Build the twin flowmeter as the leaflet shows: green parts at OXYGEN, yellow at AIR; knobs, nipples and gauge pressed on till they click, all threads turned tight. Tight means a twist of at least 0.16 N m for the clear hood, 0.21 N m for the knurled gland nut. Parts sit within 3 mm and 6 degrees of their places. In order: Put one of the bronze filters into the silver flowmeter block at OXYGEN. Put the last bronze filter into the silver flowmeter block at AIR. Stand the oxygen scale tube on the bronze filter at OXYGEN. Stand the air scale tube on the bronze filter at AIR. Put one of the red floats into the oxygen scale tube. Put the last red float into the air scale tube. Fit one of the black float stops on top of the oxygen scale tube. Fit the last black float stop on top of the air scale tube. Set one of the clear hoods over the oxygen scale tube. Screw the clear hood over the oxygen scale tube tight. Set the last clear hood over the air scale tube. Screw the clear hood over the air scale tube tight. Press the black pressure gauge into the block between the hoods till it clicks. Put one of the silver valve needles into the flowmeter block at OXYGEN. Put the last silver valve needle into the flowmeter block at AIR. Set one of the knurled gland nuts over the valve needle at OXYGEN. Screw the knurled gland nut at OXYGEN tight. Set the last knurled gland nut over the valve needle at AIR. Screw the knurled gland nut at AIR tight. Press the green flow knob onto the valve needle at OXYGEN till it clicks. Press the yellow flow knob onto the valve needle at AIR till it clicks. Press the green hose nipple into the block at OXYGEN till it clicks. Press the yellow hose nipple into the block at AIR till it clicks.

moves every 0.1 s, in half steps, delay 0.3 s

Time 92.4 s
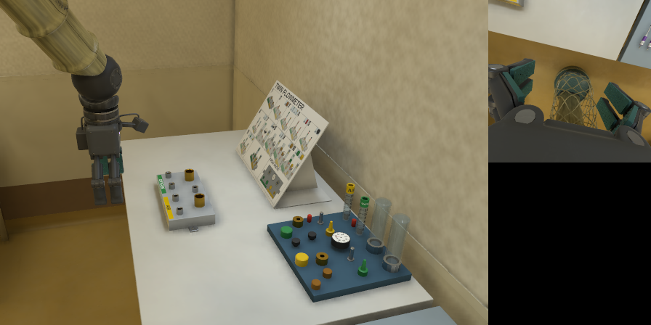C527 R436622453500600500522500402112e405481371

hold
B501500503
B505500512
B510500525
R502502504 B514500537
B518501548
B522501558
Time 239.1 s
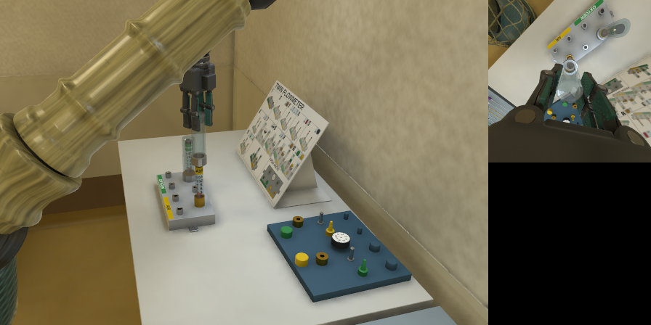C527 R472616531499600500560501580035e504515423

R499568502e506526525
R498564500e505524521
R498554499e504520517
R498540499e503514514
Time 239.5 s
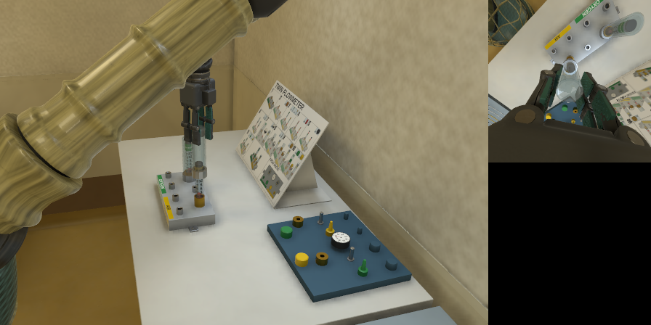C527 R473627531499600500560501580035e505518426

R500526500e502510510
R500516500e503508505
R500508500
hold
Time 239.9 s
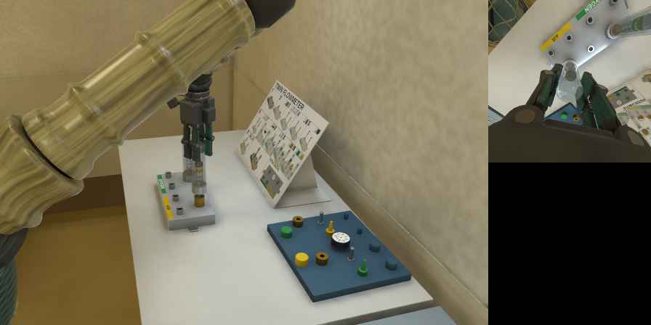C527 R472638531500600500560501580035e506522431

hold
hold
hold
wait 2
R500506500
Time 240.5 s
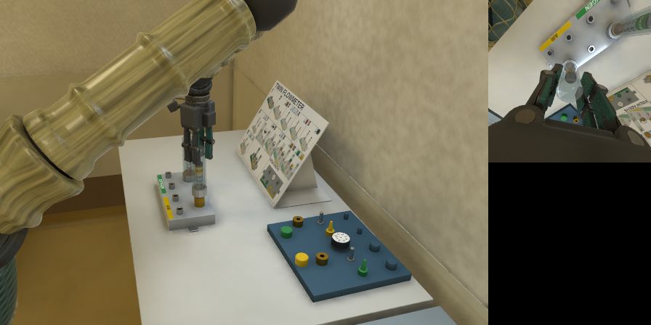C527 R473640531500600500560500580035e506524432

R500512500
R498516500
R498514500
hold
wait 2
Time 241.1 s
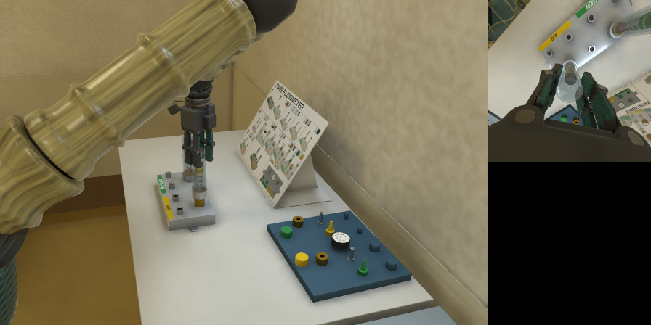C527 R473642531500600500560501580035e506524433

R500506500
R500514500
R498520500
R498518500
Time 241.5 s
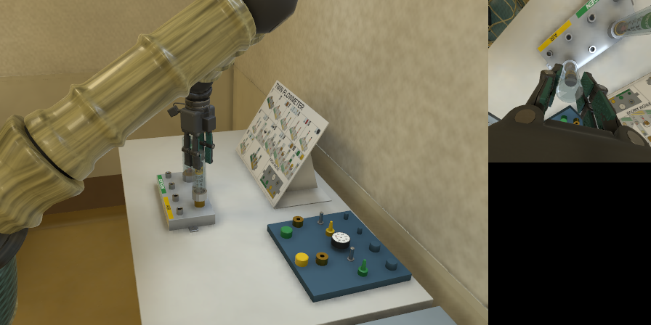C527 R473643531500600500560500580035e506525433

R498514500
R500508500502506500500
R500504498500542500500e489488505
R500502498500580500500
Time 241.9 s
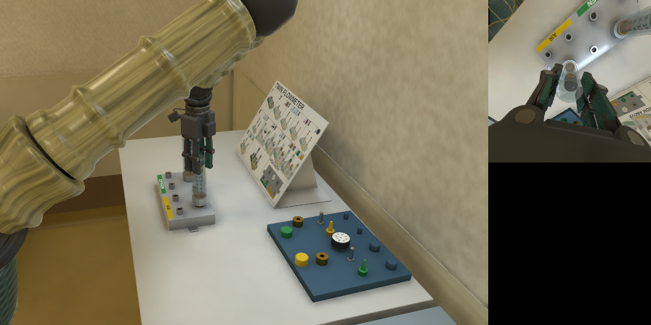C527 R472647531500600500560501580035e506526435

R500502498500596500500e461462516
R500502498500600498500
R499502496498600499500e450460521
R499502496498600500500
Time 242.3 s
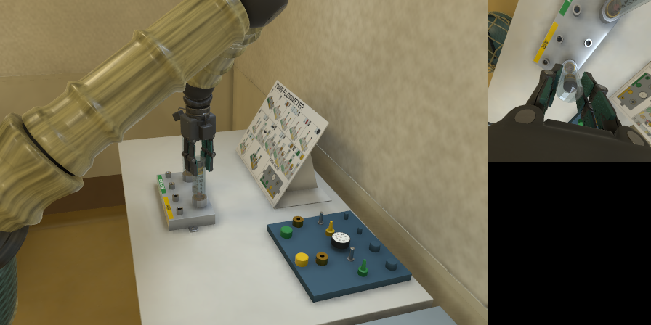C527 R473648531499600500586500551035e503523436

R499502496498600500500
R499502496498600500500e440462525
R499502496498600500500
R499504496498600500500e435468529
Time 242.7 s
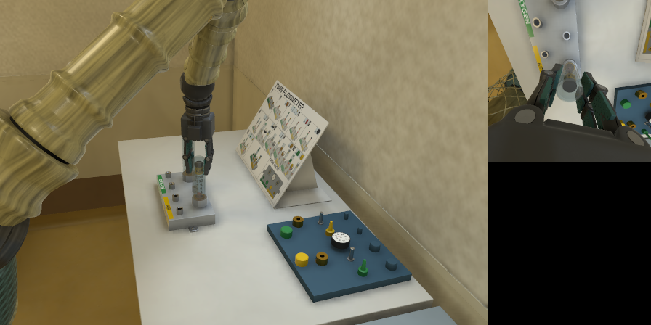C527 R473648531500600501597500478035e493514440

R499504496498600500500
R499504496496600501500
R499504496496600501500e429478530
R499504496498600499500e431482530
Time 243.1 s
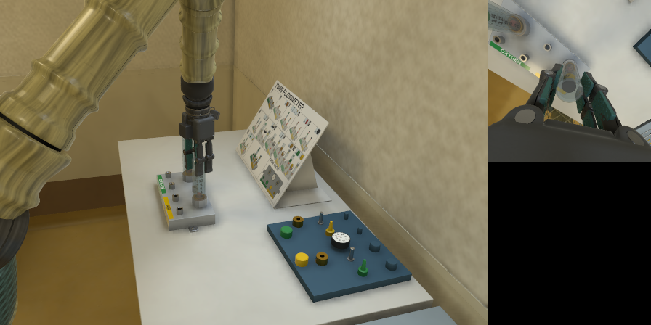C527 R473648531500600501555501417035e480506445

R499504494498600499500
R499504494498600499500
R499504494496600499500
R499504494496592499500e428494533
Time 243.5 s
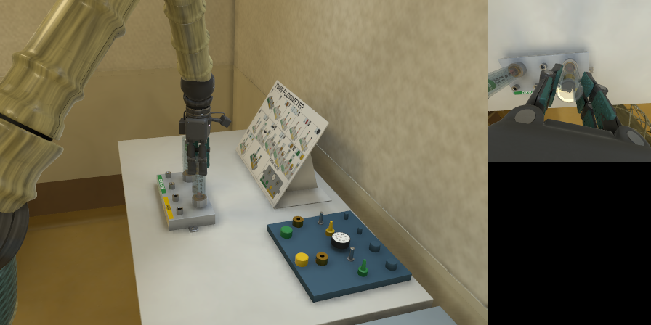C527 R473648532499600501483501401035e465501451

R499504494496558499500
hold
hold
R500504494498500499510
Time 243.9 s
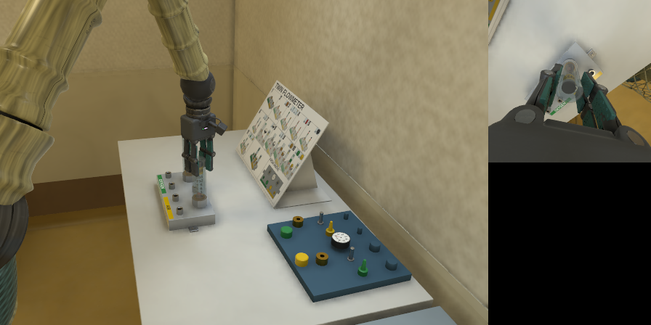C527 R472648532499600501424500435035e450498457

hold
hold
hold
R498500500498492500500
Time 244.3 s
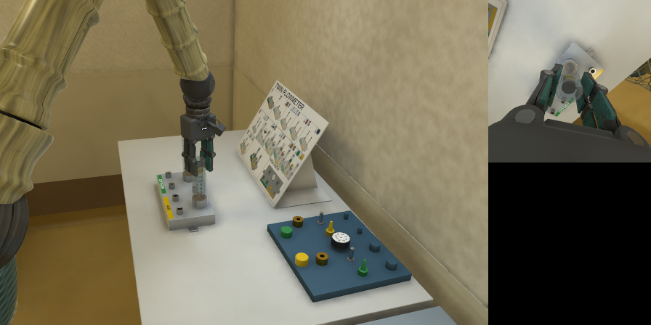C527 R472648531499600501422500438041e448497458

R499500502498454500500
R500500500500414500500e564508474
R500500500500396502500
R500498500500392502500
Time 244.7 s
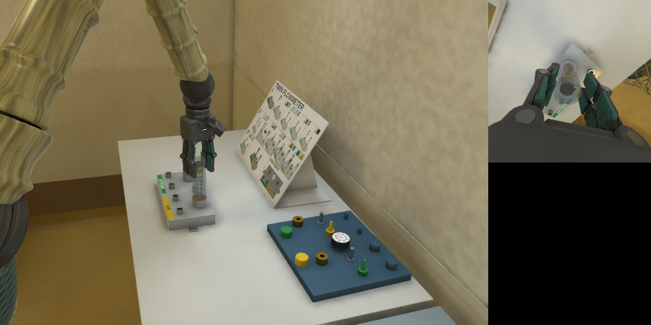C527 R472648531500600500426499432045e448498459

R500498502500392500500e579518470
R498498500500392500500
R498500500500394502500
R500500500500394502500e575532471
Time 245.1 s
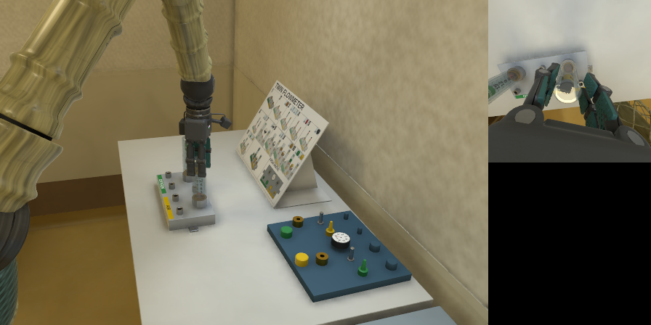C527 R473648531499600499496499400045e463500452

R500500500500394500500e577538470
R498498500502394500500
R498498500502392500500
R500500500500392500500e564546476
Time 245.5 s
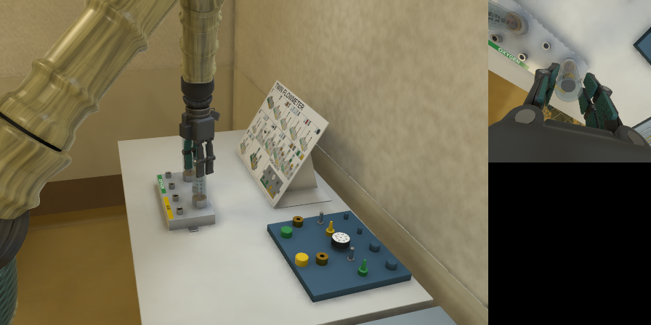C527 R473648531500600499570500429045e479506446

R500500500500394500500
R500500500500394500500e557548480
R498500500500392500500
R498500500500392500500e546548484
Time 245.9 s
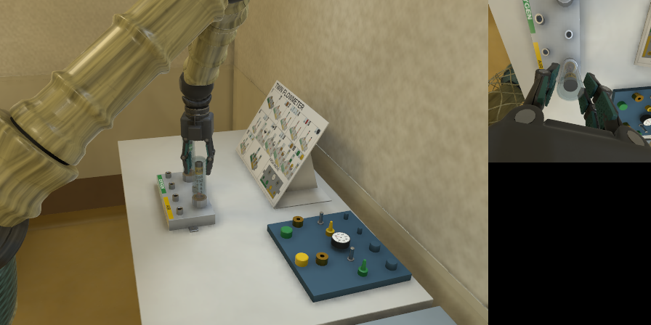C527 R472648531500600500600500503046e494515440

R498500500500394500500
R500500500500394500500e538544486
R500498500500392500500
R500500500500394500500e532542488
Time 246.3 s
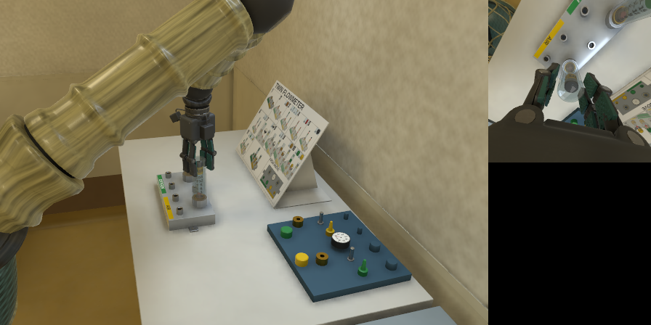C527 R472648531500600500566500575045e505525435

R498500500500394500500
R500500500500396500500e524538490
R498498500500398500500
R498498500500398500500e521534493
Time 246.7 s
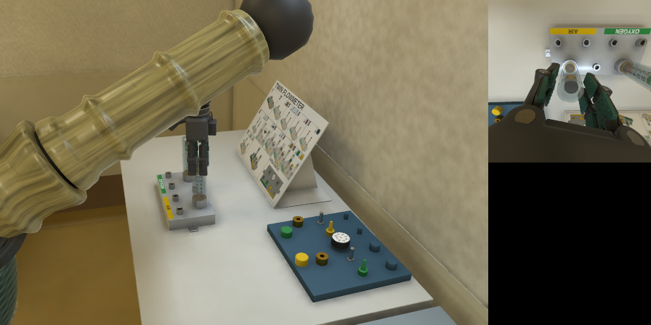C527 R473648531500600500490500600046e513534432

R500500502502398500500
R500502500500398500500e519532493
R498500500500398500500
R500498500500398500500e515530494
